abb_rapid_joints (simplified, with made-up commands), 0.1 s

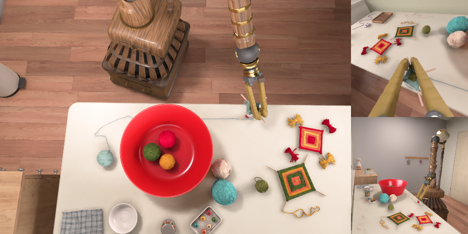R joints -70 30 124 -136 26 -24, 411 812 97, 51 54 -67, 72 -69 -1, 9. Camera 814 538 1218, -22 -9 -97, -34 94 -1
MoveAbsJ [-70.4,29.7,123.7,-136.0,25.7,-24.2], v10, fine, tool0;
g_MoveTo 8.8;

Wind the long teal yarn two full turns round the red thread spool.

MoveAbsJ [-68.3,30.6,124.2,-139.6,26.1,-22.0], v200, fine, tool0;
g_MoveTo 8.6;
